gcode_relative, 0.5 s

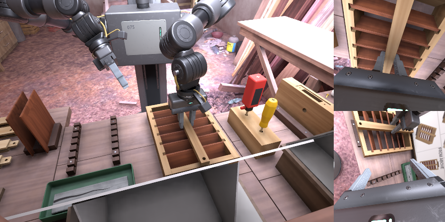R 543 -57 192, 45 48 -75, 80 16 58, 110. L 636 145 81, -2 0 -100, 21 -98 0, 25. Base. Camera 1103 71 530, -77 2 -64, 5 100 -3

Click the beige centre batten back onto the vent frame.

T2 G91 G1 X0.2 Y0.2 Z-16.8 A-0.1 B-0.2 C0.2 S0.0
